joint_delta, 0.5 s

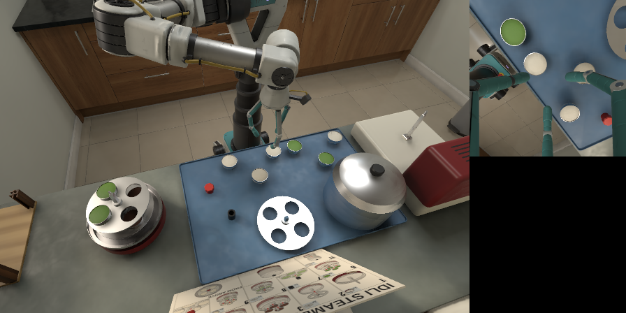R joints 114 44 -111 111 -78 80 -49, 446 -127 131, 0 -1 -100, 37 -93 1, 64, tips 0 -39 199, 33 19 200, -33 19 199. Torso joints 338. Base. Camera 922 -424 734, -58 21 -79, 36 93 -1

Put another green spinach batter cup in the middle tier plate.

R442339503451476438564501t500501500i500500500m500500500 B500500500
